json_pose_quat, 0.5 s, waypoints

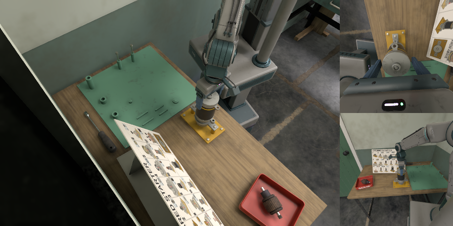R 345 320 173, 0 0 -100, 97 23 0, 85. Camera 701 711 910, -24 -46 -86, -90 44 1
{"arm": {"position": [0.345, 0.320, 0.173], "rotation": [0.001, 0.622, 0.783, -0.001], "gripper": 0.085}}

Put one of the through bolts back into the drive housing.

{"arm": {"position": [0.346, 0.320, 0.198], "rotation": [0.001, 0.623, 0.783, 0.000], "gripper": 0.086}}
